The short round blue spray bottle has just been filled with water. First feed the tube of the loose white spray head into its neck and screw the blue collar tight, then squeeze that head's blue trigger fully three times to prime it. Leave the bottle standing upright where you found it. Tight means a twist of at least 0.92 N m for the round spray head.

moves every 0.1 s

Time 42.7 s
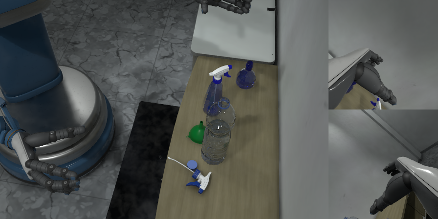C552 R438706379600496503503486401136t521485675i530648677m506649678r482650673l460647646e281736456 L553690518530495405405499470136t521515675i530352677m506351678r482350673l460353646e416713625

R499499500 L499499500
hold
Ri501500500m501500500r500485502l500497502
Ri503500500m502500500r501441491l502469509
Rm503500500r502417458l509424494
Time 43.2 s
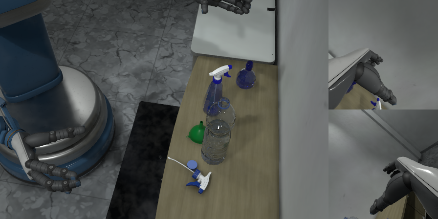C552 R438706379600496503503486401136t521485675i531648677m507649678r482622674l461636651e281736456 L553690518530495405405499470136t521515675i530352677m506351678r482350673l460353646e416713625

Ri502501500r503433425l510416453
Rr502472437l506450436
Rl501488454
Rl500502481
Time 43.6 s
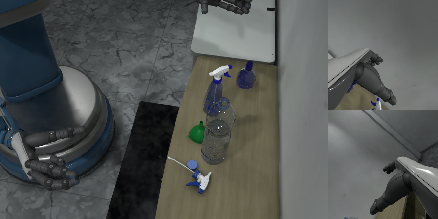C552 R438706379600496503503486401136t521484675i533648677m509649678r485557596l469554592e280736456 L553690518530495405405499470136t521515675i530352677m506351678r482350673l460353646e416713625

Ri501499500r500500497
R502502498500500501500t500504501i501496501m500496500l501501496 L499502501501499500500t500497501i500503501m500504500r500504500l500503501
R506506494499501502500t500507501i500494500m500493500 L500509501503498502500t500493501i500507501m500507500r500507500l500505503
R514512488499503505500t500509501i500495499m500490500 L502521502507495504500t500490501i500510501m500510500r500510500l500507504
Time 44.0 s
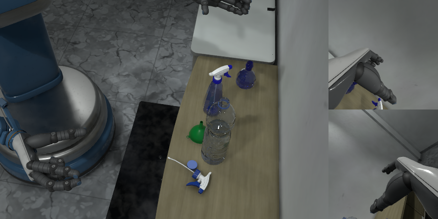C552 R439707378600497503502486401133t521489676i534641679m509645678r485557593l470555585e282736454 L553692518531498405405498469135t521512676i530356678m506355678r482354673l460356647e415714624

R522519482498504508500t500509500i500494498m500490500 L504533502510492505500t500490500i500510500m500510500r500510500
R530526477498504512500t500510500i500493499m500490500 L506545503514488506500t500490500i500509500m500510500r500510500l500506503
R537532473498504515500t500510500i500491500m500490500e527494457 L507553503516486507500t500495500i500504500m500505500r500505500l500506503e476536439
R540533473497504516500t500510500i500490500m500490500e531491453 L507557502516485507500t500495500i500504500m500505500r500505500l500503501e476535431
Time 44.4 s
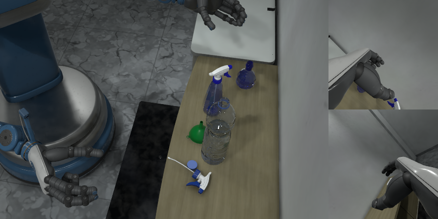C552 R452719369599512497499483401108t522502676i533631678m509631678r486557593l470555585e292735443 L557711519545518412411498454110t522499677i530368678m506367678r482367673l460364652e406726606

R541533477497503517500t500511500i500490500m500489500e533488454 L507557502516484506500t500496500i500504500m500505500r500504500l500503501e478531425
R541531482497502518500t500511500i500490500m500489500e534485454 L507556501515484504500m500504500r500504500e481524431
R542528486497500518500t500511500i500490500m500489500e536481453 L507553501514484501500t500492500i500502500l500503501e486516442
R543527490497498519500t500511500i500490500m500490500 L508552501513485500500t500499500i500500499e490513447
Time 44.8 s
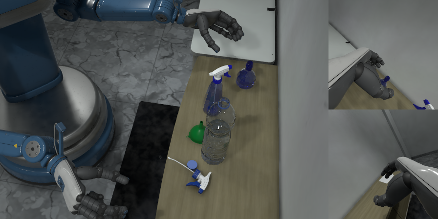C552 R469734360594534494502479402080t522515677i533617678m509617678r486557593l470555585e306730426 L561737521561538430423505436101t522494677i530372678m506372678r482371673l460367653e397736580

R546526495497496521500t500509500i500495500m500495500 L509550499511486499500l501503501e494511445
R549526498497494522500t500502500i500495500m500495500 L512548496510487498500l501503501e498510442
R551524504496492523500t500502500e554469462 L513541493508489497500i500500501e504508448
R551522509496489524500t500505500i500496500m500496500r500501499l500500499e558465466 L514532491506492498500t500501500e510506459
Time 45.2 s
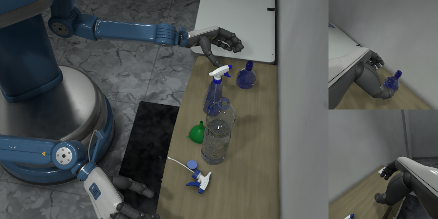C552 R489748358580559499515477404066t522522677i533610678m509609678r486557593l470555585e325720408 L566757520573545448436517425102t521494677i530371678m506372678r482371673l461371654e396740559

R552517517496486525500t499500500i500499500m500499500r500500501l501500500e561457466 L513521491504495499500e512504474
R550512521495483525500t500504500i500498500m500498500r500500501l501500500e564450467 L511510492502498499500i500501500e513503487
R547509526494480525500t500499500i500501500m500501500e566446473 L507504495e510502496
R544505530494478525500 Le506501500
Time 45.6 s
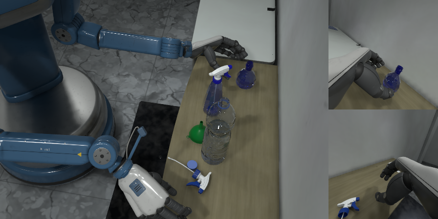C552 R510757367555583510544482412060t521526677i533608678m509607678r486557594l470555585e351702396 L571764517576546453439521423102t521495677i530372678m506372678r482371673l461371654e400741552

R539499534494476524500
R534494536494475523500
R527493535494475520500
R522496534495477517500e553461517
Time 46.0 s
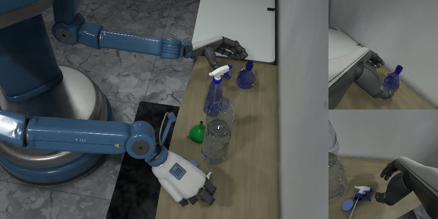C552 R523758381521597516575495435063t521525677i533609678m509609678r486557594l470555585e377681396 L571764517575546453439521423102t521495677i530372678m506372678r482371673l461371654e400741552

R515503528496481513500e544473521
R510507520498487509500e533486523
R505512513499492505500e521497521
R502512507
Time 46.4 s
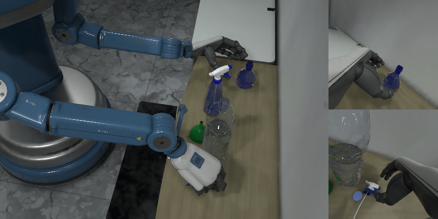C552 R527761389503599515587505452063t521525677i533609678m509609678r486557594l470555585e391674403 L571764517575546453439521423102t521495677i530372678m506372678r482371673l461371654e400741552

R499509503
hold
R499499500
hold
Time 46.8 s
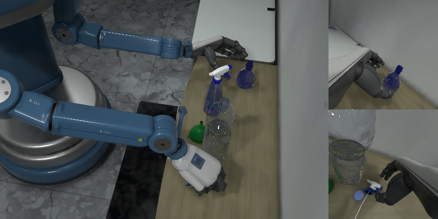C552 R528764390503599515588505452063t521525677i533609678m509609678r486557594l470555585e391675405 L571764517575546453439521423102t521495677i530372678m506372678r482371673l461371654e400741552

hold
hold
hold
R497497500 L498497500
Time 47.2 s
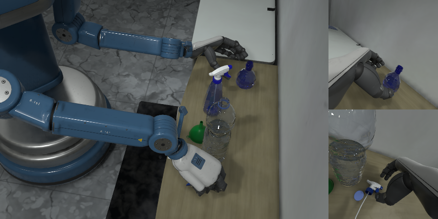C552 R528764390503599515588505452063t521525677i533609678m509609678r486557594l470555585e391675405 L571764517575546453439521423102t521495677i530372678m506372678r482371673l461371654e400741552

hold
R498497500
hold
hold
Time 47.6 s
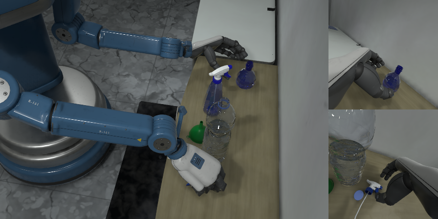C552 R527764390503599515588505452063t521525677i533609678m509609678r486557594l470555585e391675404 L571764517575546453439521423102t521495677i530372678m506372678r482371673l461371654e400741552

R499504501 L503501497e506501498
R499510502500499500500 L506505493t500498500m500502500r500502500e511501498
R500518503 L511508488t500499500i500499500m500501500r500503500e518502499
R500522503 L515510486t500494500i500502500m500501500e523503501
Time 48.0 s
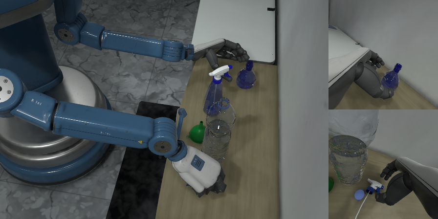C552 R528768390502599515588505453063t521525677i533609678m509609678r486557594l470555585e393676407 L574766515575546453439521423100t521494677i530372678m506373678r482373673l461371654e403741552

R499520503499500500500 L518509484t500499500i500500499m500501500e528503503
R499514502 L518508485i500499500e529502505
R499506501 L515504488t500501500i500502500m500502500e525501506
L511503492e520501505
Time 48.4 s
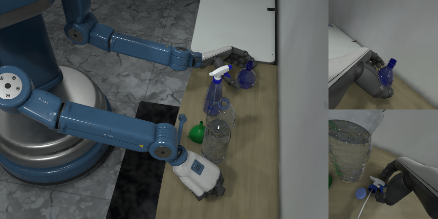C552 R528775391502599514588505453063t521525677i533609678m509609678r486557594l470555585e395679412 L581770508576545453440521423098t521492677i530373678m506374678r482374673l461371654e413742553

L505500496e512500503
L501499499e506500501
Le503500500
hold
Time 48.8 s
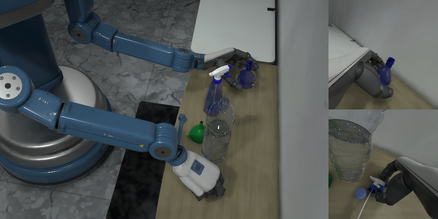C552 R528775391502599514588505453063t521525677i533609678m509609678r486557594l470555585e395679412 L583771507575546453439521423096t521492677i530375678m506375678r482374673l461371654e416742554

Lt500498500i500502500m500502500r500502500l499505501
R498500501 Lt500495500i500505500m500505500r500505500l499508501
R498502501 Li500505500m500505500r500505500l500507501
R498504501 Lt500495500i500505500m500505500r500505500l500505500
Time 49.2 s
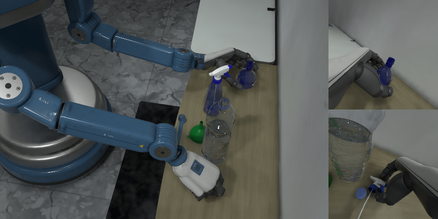C552 R528776391502599514588505453063t521525677i533609678m509609678r486557594l470555585e395679412 L583771507575546453439521423088t521488677i530380678m506379678r482378673l461379655e416742554

R499504500 Lt500496500i500505500m500505500r500505500l500505500
R498498501 Lt500496500i500505500m500505500r500505500l500504500
R497497501 Lt500496500i500505500m500505500r500505500l500505500
R498498500 Lt500496500i500505500m500505500r500505500l500505500
